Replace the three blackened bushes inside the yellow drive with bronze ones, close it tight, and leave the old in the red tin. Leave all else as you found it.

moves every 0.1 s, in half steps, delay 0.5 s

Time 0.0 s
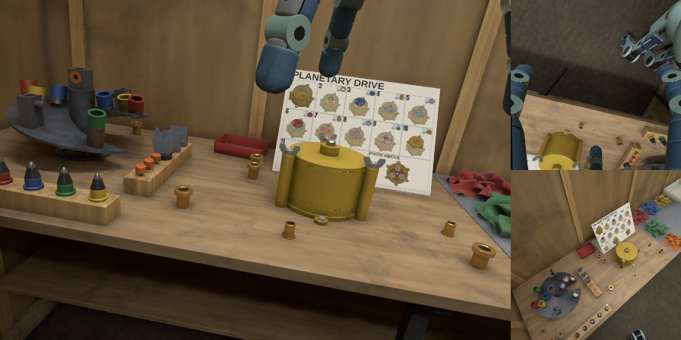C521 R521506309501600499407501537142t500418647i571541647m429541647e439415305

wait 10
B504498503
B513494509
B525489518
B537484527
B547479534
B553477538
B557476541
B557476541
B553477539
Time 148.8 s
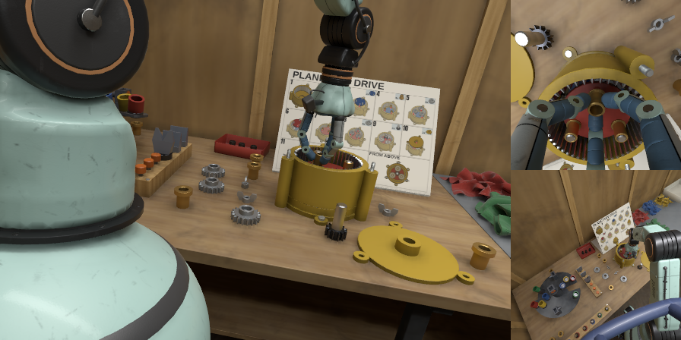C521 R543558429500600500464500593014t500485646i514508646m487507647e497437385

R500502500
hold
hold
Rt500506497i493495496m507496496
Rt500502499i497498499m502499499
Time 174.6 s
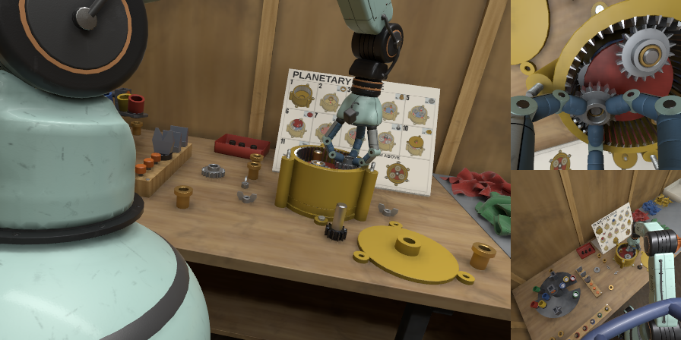C521 R561562436500600500448500585024t500480632i518510632m482510632e508449390

Rt500492503m499501501
Rm500500501
R501504498t500493504
hold
Rt500494504
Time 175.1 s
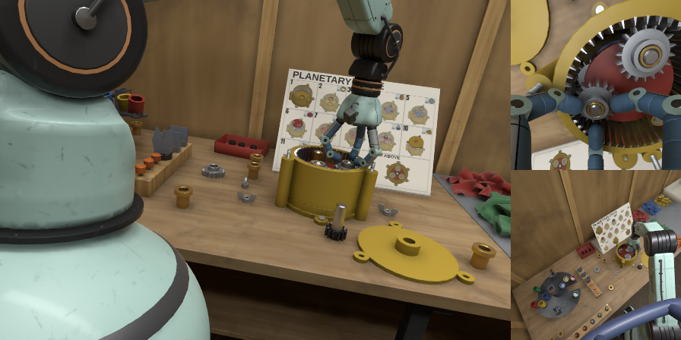C521 R561562436500600500448500585035t500476630i523513632m477513632e508449390

Rt500494504
R502500496t500494505
R502490496
R496476500
R480460508t500496502
R455462517500502500500t500502499
R422478529500506500500t500505497
R399494537500508500500t500502497i497498499m503498499
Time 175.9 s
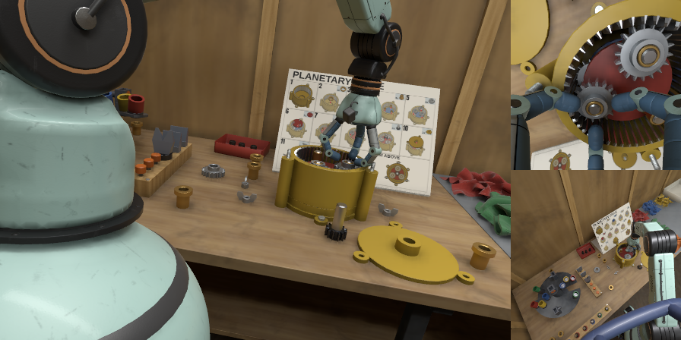C521 R561561436500600499448501585038t500473632i524514632m476514633e508449390

R390502542500508500500t500502498i500500501m499500500
R386510542500506500500m499500500
R388522541499506502500
R389534539499508502500t500501500
R391540540500508500500
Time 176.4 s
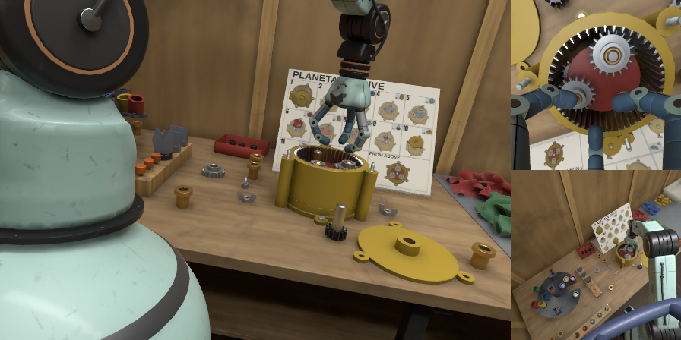C521 R551554439500600500450500587040t500470635i524514632m476514633e501443389

R393542541502508501500i501500500m500501500
R391544540501508503500
R397542536499506502500
R408536533500506500500
R430528526
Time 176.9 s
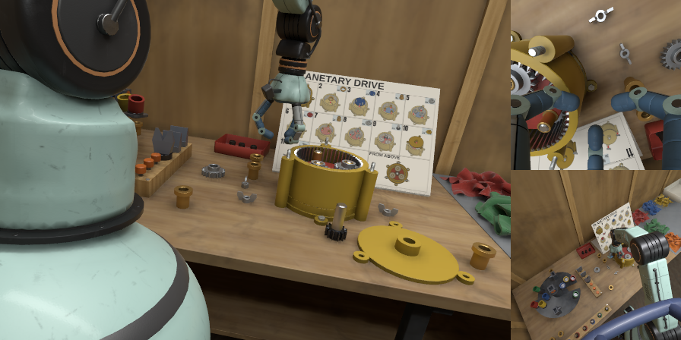C521 R521558450501600499456501590039t500472633i523514633m476513632e487440394

R452520518502504501500
R473512508
R489504503
hold
hold
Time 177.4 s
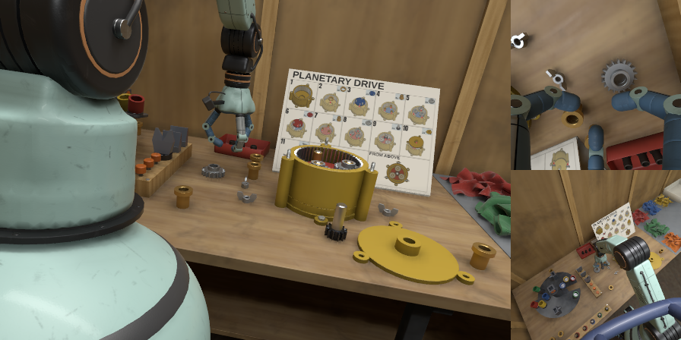C521 R493569460501600499462501593039t500473633i524514633m476514632e476445403

R500512500
R500526500500502500500
R500544500500504500500
R499556497500506500500t500506500i494497500m505497500
R499550497t500512500i489494500m510494500
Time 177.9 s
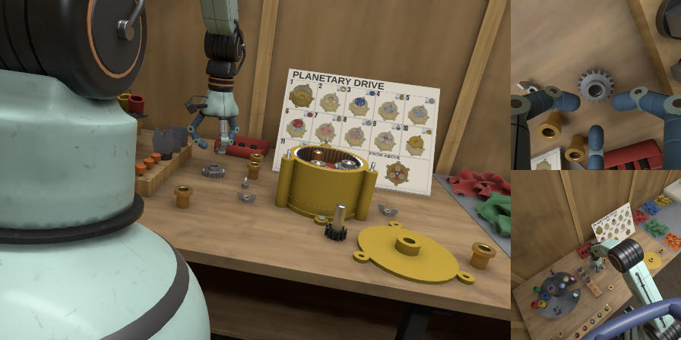C521 R486572463501600500464500593039t500473633i524514633m476514632e473447405

R500532500t500505500i494497499m505497500
R500514500t500503498i494497496m505497497
Rt500507495i489494491m510494492
Rt500513491i482490486m517490486
Rt500513491i482489486m518489486
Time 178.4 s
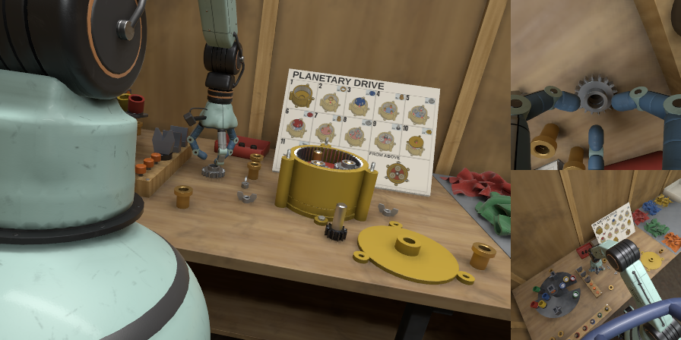C521 R486581463500600500466500594037t500474633i523513633m477514632e474452409

Rm518490487
Ri483489487
R500504500t500509494i487491491m514493491
R500508500t500508495i489492492m513494492
R500510500t500509495i488491492m514493492
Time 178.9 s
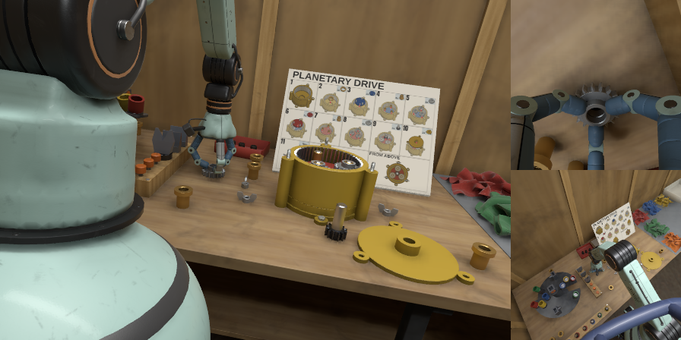C521 R486585463500600500467500594024t500480631i517510631m482510631e474455411

Rt500510494i486490490m516492490
R500508500t500512493i484489489m517491488
Rt500513493i484489488m518491488
hold
R500500500m518491487
R500492500
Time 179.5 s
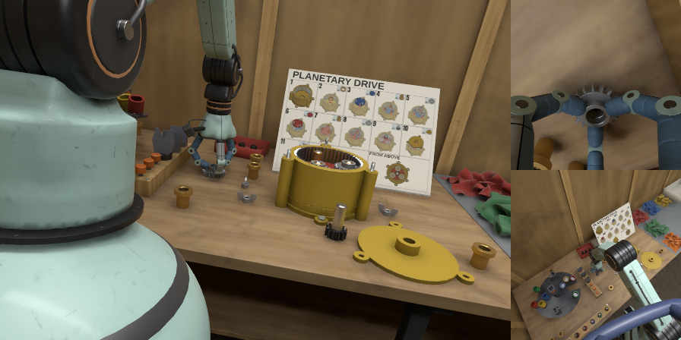C521 R486586463500600500467500594024t500480631i517510631m482510631e474455411

R500484500
R500472500
R503462499
R510450498
R529444493
R550444486
R570446483
R583448480
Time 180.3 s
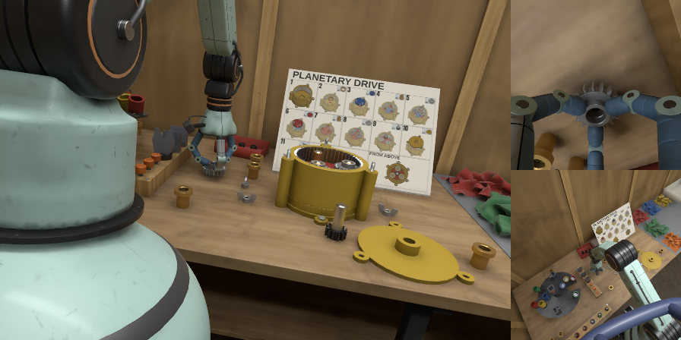C521 R486583463500600500467500594024t500480631i517510631m482510631e474453410

R587448480
R587448480
R587450480500502500500
R585454479t500513491i484488488
R591462478500500500500
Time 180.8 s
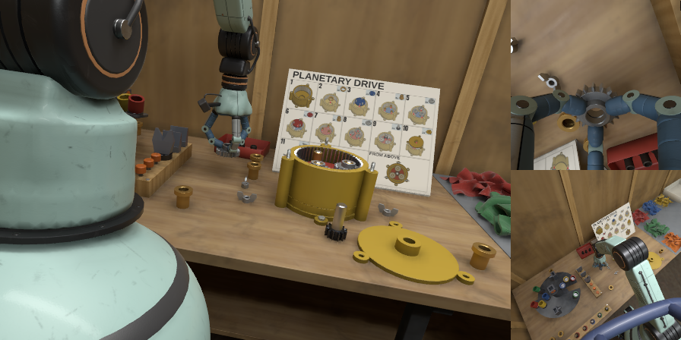C521 R496569460500600500467500594024t500480631i517510631m482510631e477445403

R593472477
R593484477
R585496479
R569504484
R549512488
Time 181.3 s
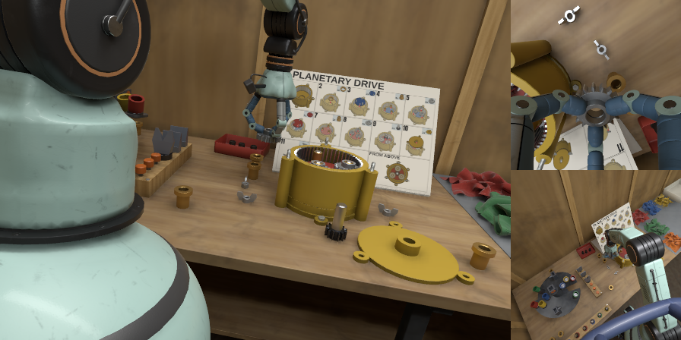C521 R519555455500600500468500595024t500480631i517510631m482510631e486440395

R527516492
R511516497
R502510501
hold
hold
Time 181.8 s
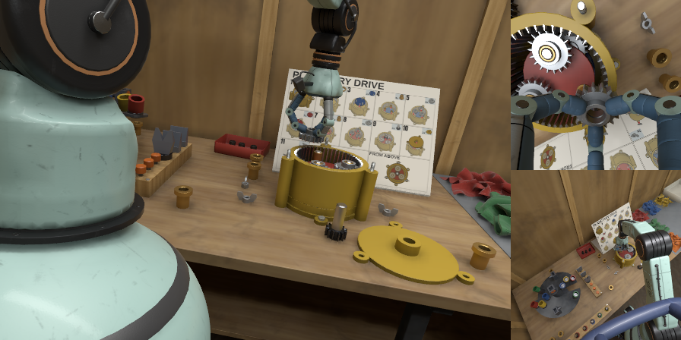C521 R542552449499600500467500595024t500480631i517510631m482510631e497443393

R498498499
hold
hold
R501500498500498500500i485487488
R502502496500492500500
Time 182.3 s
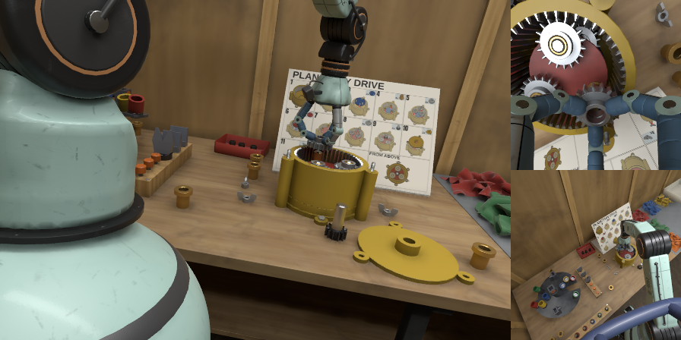C521 R546555448500600500467500595024t500480631i517510631m482510631e499446393

R500506496500490500500
R499508497500494500500
R500510500
R502508501
R499504502
R499502502
R499504502
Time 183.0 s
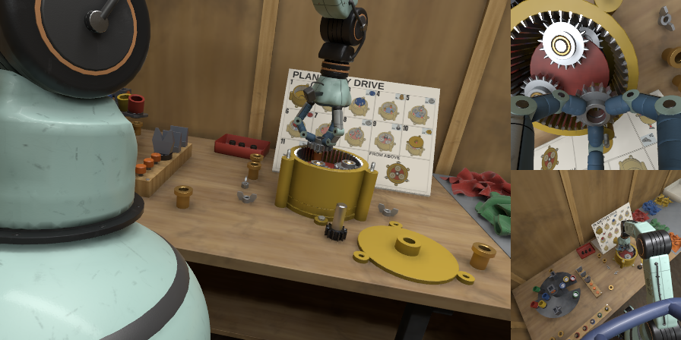C521 R546556448500600500463500593024t500480631i517510631m483510631e499446393

R500508500
R500510500
R500510500
R500508500
R500508500
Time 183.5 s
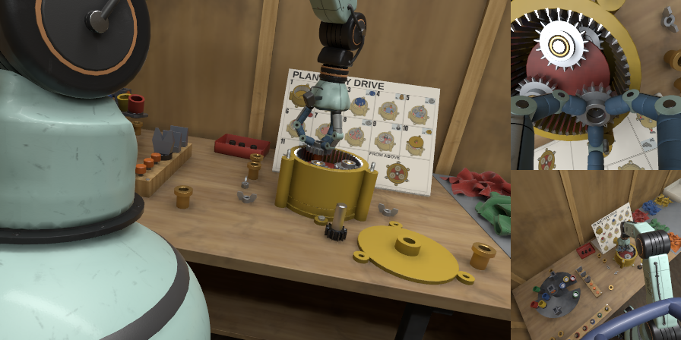C521 R546558448500600500462500593024t500480631i517509631m483510631e500447394

R498508499
hold
hold
hold
R500500500t500507496i492493495m510495495
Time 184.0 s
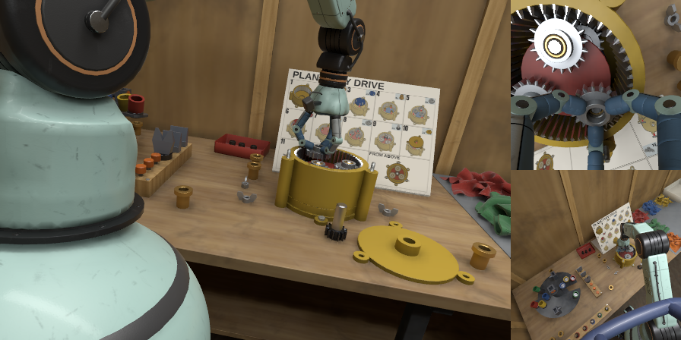C521 R546561448500600500462500593024t500480631i517509631m483510631e500448395

Rt500499500i499500500m501500500
Rt500498500i502501500m498501500
Rt500496500i503502500m496502500
Rt500494500i505503499m495503500
Ri504503500m495503501
Ri503502501m495503502
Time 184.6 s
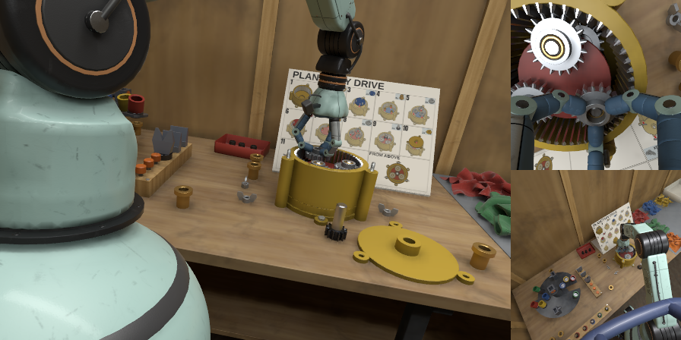C521 R546562448500600500462500593024t500480632i517509632m483510631e501448395

Rm496503502
Rt500500501m496503502
Rm496503502
hold
Ri501501501
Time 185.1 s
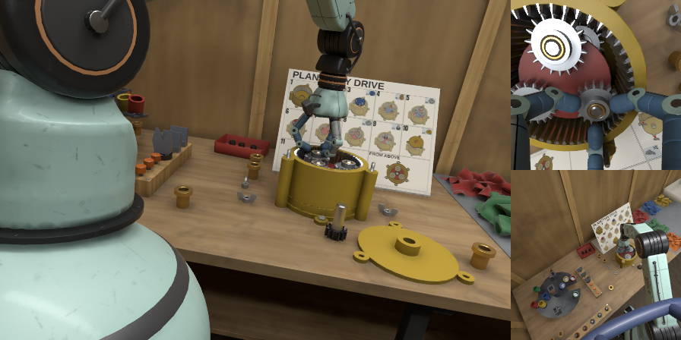C521 R546562448500600500462500593036t500473632i522513632m478512631e501448395

Rm496503503
R502498501
R500490500
R499476502m497503502
R499460502m501500500
R500456500m503498499
R500466500i500500499
R500482500m503498499
R502492501
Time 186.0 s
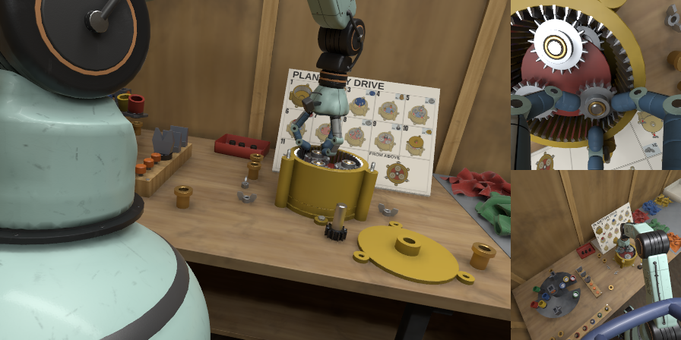C521 R546560448500600500462500593041t500473633i524514633m473515634e500448395

hold
hold
hold
Rt500498502i502501503m498501502
Rt500487509i512507511m488507510
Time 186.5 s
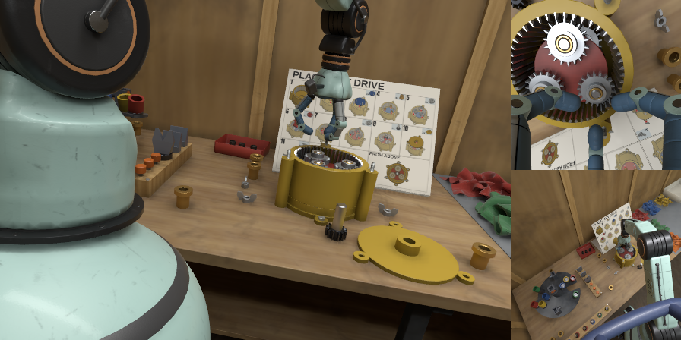C521 R546552448500600500462500593039t500473633i523514632m476514633e498444392

Rt500467515i529517516m471517515
Rt500453512i538522512m461522512
Rt500464505i535520504m465520504
Rt500477498i522512498m478513498
Rt500490498
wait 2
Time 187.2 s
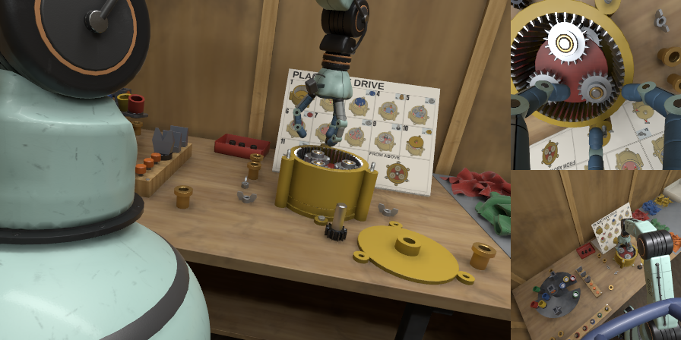C521 R546552448500600500462500593081t500451646i542525647m458524646e498444392

R499494497t500501500i499500500m501499500
R500488496t500505500i496498500m504498500
R502490488500504500500t500508502i491495503m509495503
R501494480500508500500t500504500i497498500m503498500
R501496476500510500500t500503499i498499499m502498499
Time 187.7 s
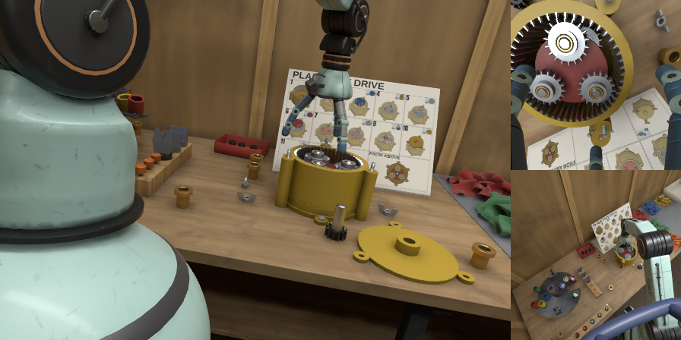C521 R546552448500600500462500593142t500418647i571540647m430541647e498444392

R502498474500510500500i499500498m501499498
R503500472500510500500t500502499i498499499m502499499
R503500472500510500500t500503500i497498500m504498500
R503498472500510500500t500504500i496498500m504498500
R503500472500510500500t500504500i496498500m504497500
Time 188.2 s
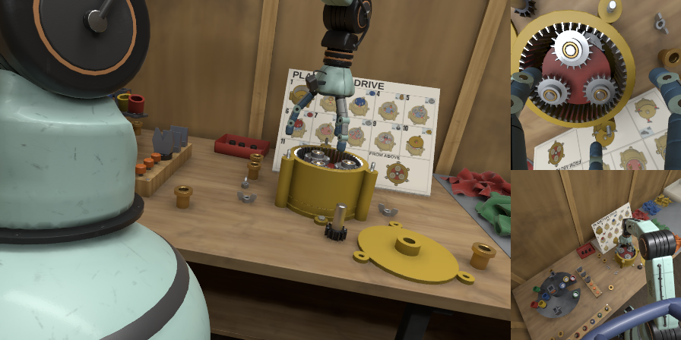C521 R546550445500600500466500594133t500425648i565537648m436537648e498442390

R502500474500510500500t500503500i496498500m504498500
R501500473500510500500t500503500i496497500m504497500
R501500471498510499500i496497500m504498500
R503500472498510499500t500508500i496497500m505498500
R502500474500510500500t500503500i496498500m504498500
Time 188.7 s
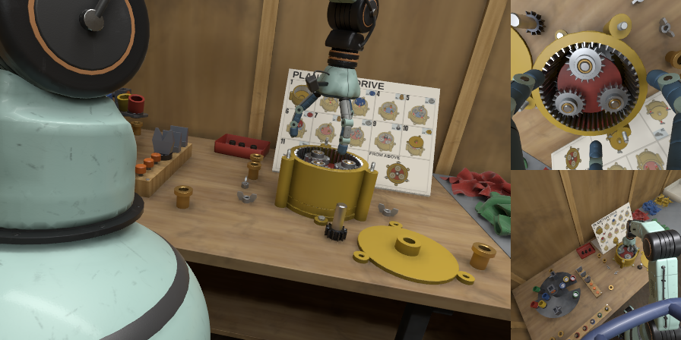C521 R547550437500600500475500597124t500429647i561535647m440535647e497439387

R502498474500508500500t500508500i496498500m505497500
R503500472499510502500t500501500i496498500
R503500472499510502500t500507500i496498500m505497500
R502500474500510500500t500501500i496498500
R502500474500510500500t500508500i496497500m505497500
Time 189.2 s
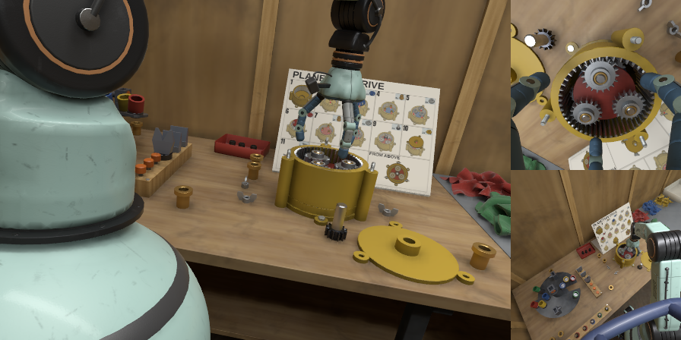C521 R548550430500600500484500599110t500436647i555531647m446531646e497436383

R503500472500510500500t500502500i496497500
R501500471500510500500t500508500i496497500m505497500
R501500471498510499500t500501500i495498500
R502502474498510499500t500507500i495498500m504497500
R504504475500510500500t500503500i495498500m504498500
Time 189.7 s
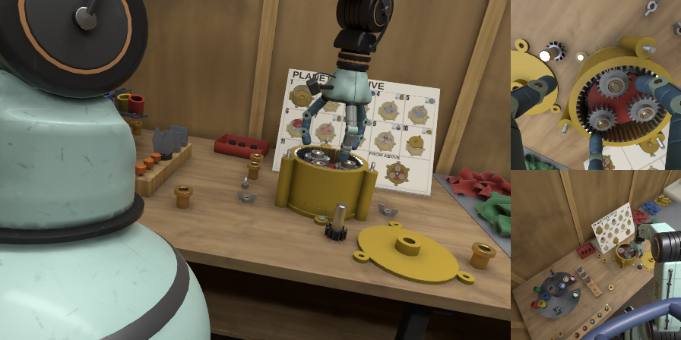C521 R548550423500600500493500600098t500442647i549529647m452528646e497434380

R502504474500510500500t500504500i496497500m504498500
R501506476500510500500t500505500i496497500m504498500
R502508479500510500500i496497500m504498500
R502510479500510500500t500505500i496498500m504498500
R502512479500510500500t500505500i496498500m504497500
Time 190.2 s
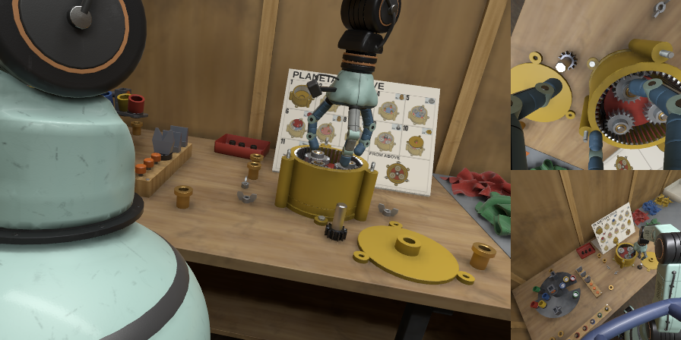C521 R549550415500600500503500600083t500450647i543525647m458524646e496431377

R501514480500510500500t500505500i496498500m504497500
R501516480500510500500t500505500i496498500m504497500
R500518482498510499500t500505500i496498500m504498500
R502520483498510499500t500505500i496498500m504498500
R502520483500508500500t500506500i496497500m504498500
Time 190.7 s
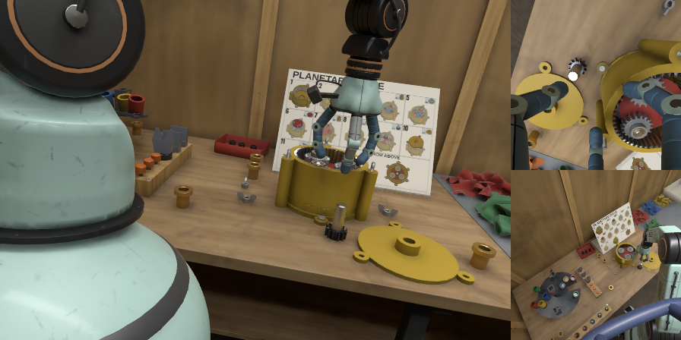C521 R550552409500600500512500599070t500457647i537521647m463521646e497431375

R502520483500510500500t500506500i496497500m504498500
R501520485500510500500t500505500i496497500m504498500
R500522487500510500500t500505500i495498500m504498500
R500520487500508500500t500504500i495498500m504498500
R501516489500506500500t500501500i498499500m502499500
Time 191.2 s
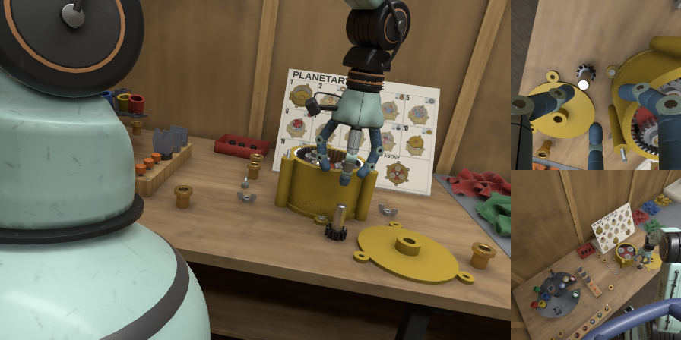C521 R550557404500600500521500598056t500464647i532519647m469518647e499431374

R501510494500504500500t500507497i492495497m508495497
Rt500501500i498499500m502499500
Rt500505498i494497498m506497498
Rt500497501i502501501m498501501
R500502500
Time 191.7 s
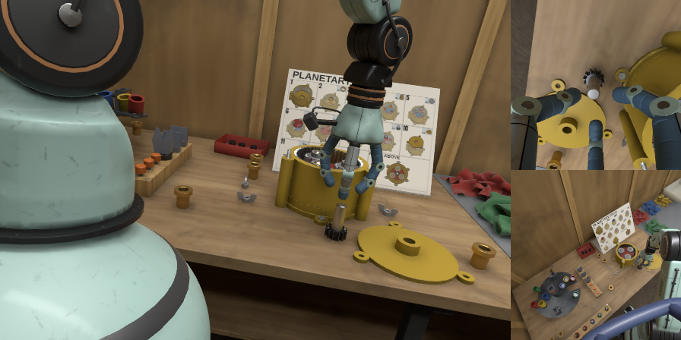C521 R550562400500600500529500596042t500472647i526515647m474515646e502433375

R502512501
R502528501m499501501
R500548500
R500562500t500504500i497498500m503498500
R500554500m504498500
R500536500t500504500i497498500m504497500
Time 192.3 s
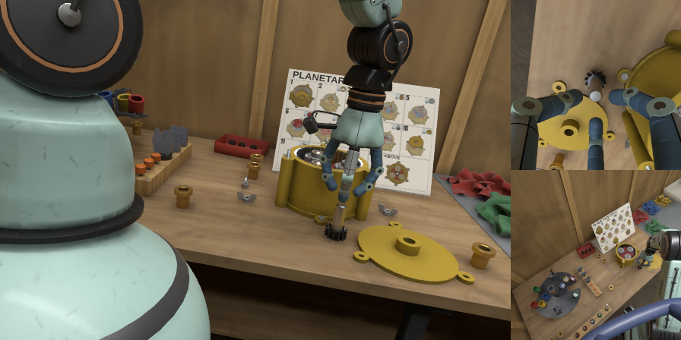C521 R550564400500600500531500595036t500474646i523513646m477513646e503434375

R500516500t500504500i496498500m504498500
R500504500t500504500m504498500
Rt500504500i496498500m504498500
Rt500504500i496498500m504498500
Rt500504500m504497500
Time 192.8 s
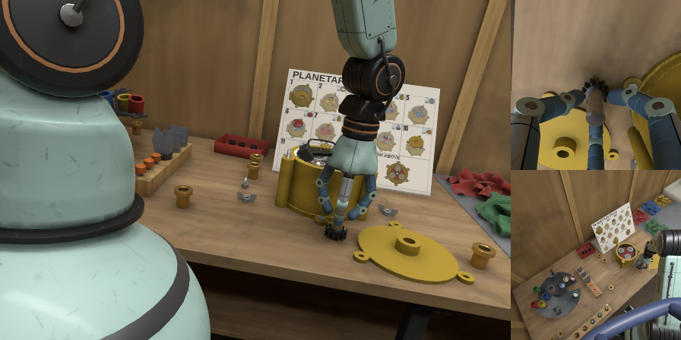C521 R551576400500600500531500595032t500476646i521512646m479512646e509441379

Rt500504500i496498500m504497500
Rt500499500i496498500m504497500
Rt500499500i496498500m500500499
Rt500505498i495497497m507496496
Rt500511495i488493493m513492492
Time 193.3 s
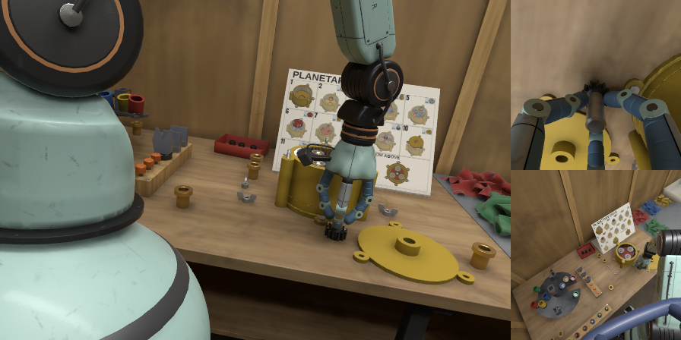C521 R551578400500600500531500595020t500482646i516509646m485509647e510442380

Rm514492493
hold
R500498500t500509496
R500488500m512493493
R500474500
R501454503
R501436507t500510496i488493493m513493493
R502416514
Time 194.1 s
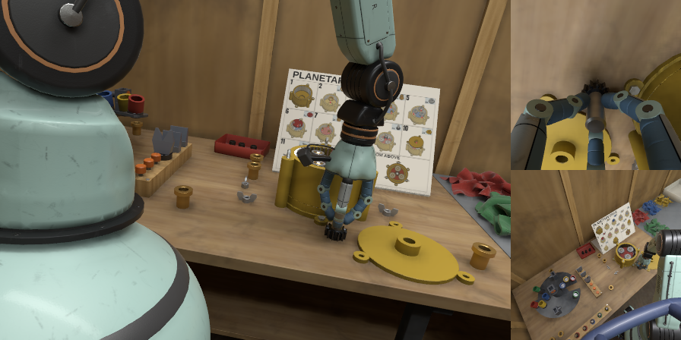C521 R551578400500600500531500595015t500484646i513508646m487507646e510442380

R500408522500498500500t500512495i486493492m515492492
R498406538t500513494i484492491m516490490
R498420551499498502500t500513493i484491490m517490489
R499444574499498502500
R498470594500498500500
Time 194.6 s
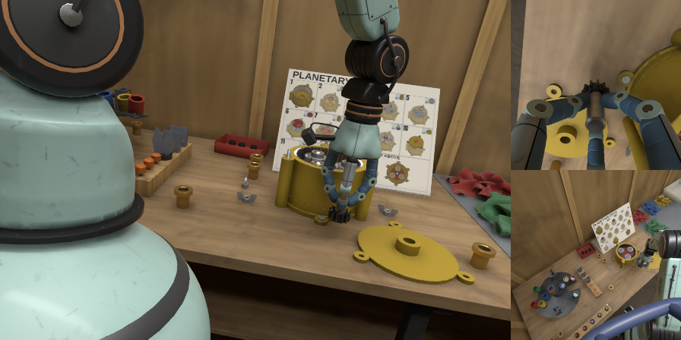C521 R551567401500600500531500595015t500484646i513508646m487508646e505437377

R499492601500498500500
R499500601
R498508585502498501500
R499516563
R499522536
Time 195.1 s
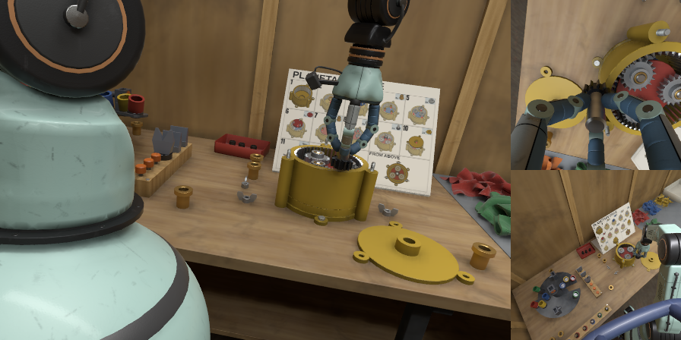C521 R550547415500600500529500596014t500485646i513508646m488508646e496430375

R500522513
R499514502
hold
hold
hold
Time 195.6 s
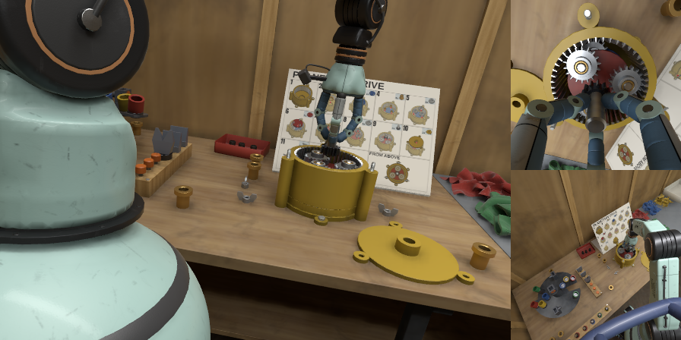C521 R550548437500600500528501596014t500485646i513508646m488508646e498438386

R501500498
R504502497500504500500
R504506497500506500500
R504508497
R501510498
R500510500
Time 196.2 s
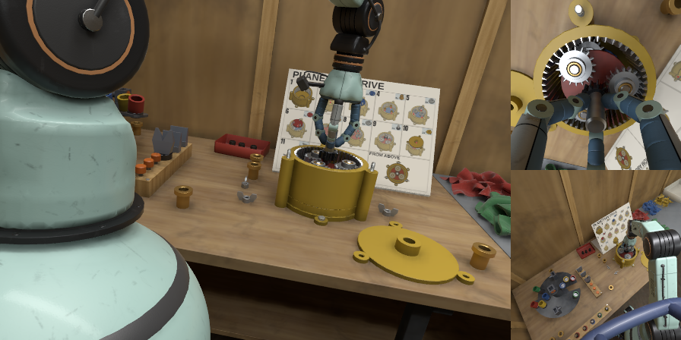C521 R550551438500600500528500596014t500485646i513508646m488508646e499440387

R500510500
R500510500
R500510500
R500510500
R500510500
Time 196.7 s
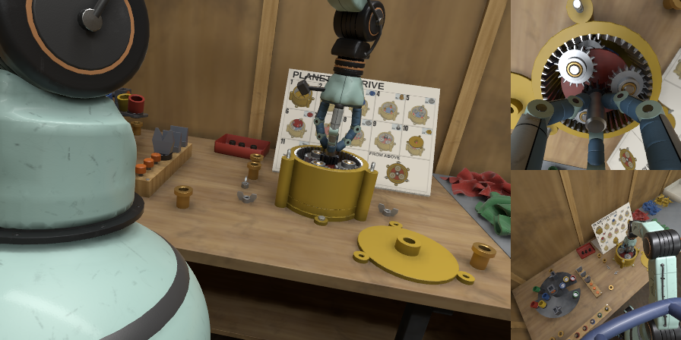C521 R550553437500600500530500595014t500485646i513508646m488508646e500441388

R500508500
R498506499
hold
hold
hold
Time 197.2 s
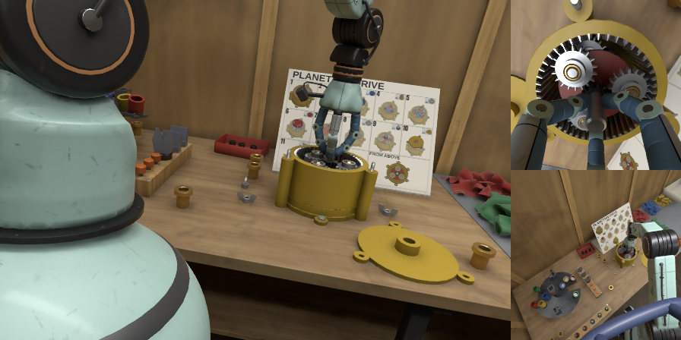C521 R550557437500600500530500595014t500485646i513508646m488508646e501443389

R500502500t500507497i492496496m509495495
Rt500501500i499500500m501500500
Rt500498500i502501500m498501500
Rt500496500i503502500m497502500
Rt500489500i509504500m491505500
R500502500t500489500i509505500m490505500
Rt500493500i507503500m493503500
Ri503501500
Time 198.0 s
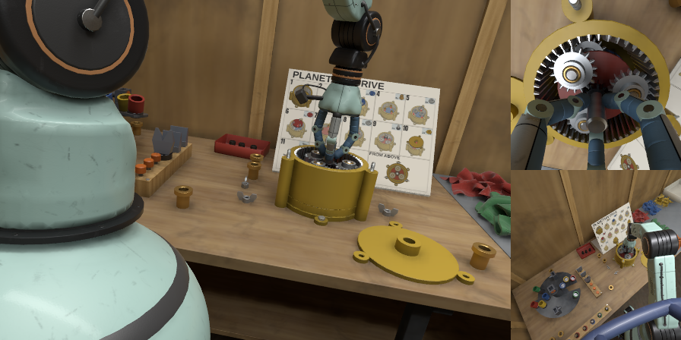C521 R550558437500600500530500595016t500484646i514509646m487509646e501443389

hold
hold
R500488500
R500474500t500499500i501501500m499501500
R503454499
